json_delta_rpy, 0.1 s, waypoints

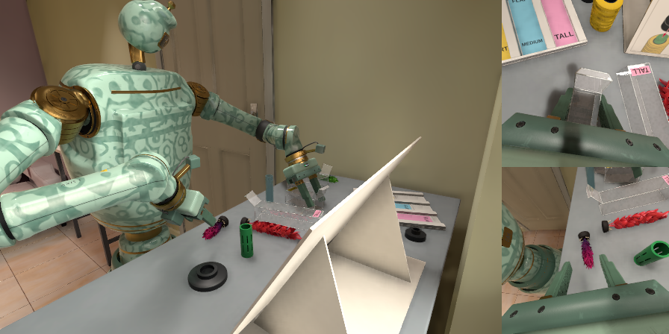R 366 -128 870, -1 67 -74, 100 1 -1, 52. L 575 156 831, 49 -20 -85, -39 -92 -1, 44. Base. Camera 747 -593 1178, -43 85 -30, 90 44 -4

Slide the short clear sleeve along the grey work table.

{"right": {"position": {"x": -0.2, "y": 0.7, "z": 0.1}}, "left": {"position": {"x": 38.8, "y": -14.5, "z": -0.7}, "rotation": {"roll": 0.0, "pitch": -0.1, "yaw": 0.0}, "grip": 0.38}, "base": {"forward": -0.2, "left": -0.3, "turn_left": 0.0}}
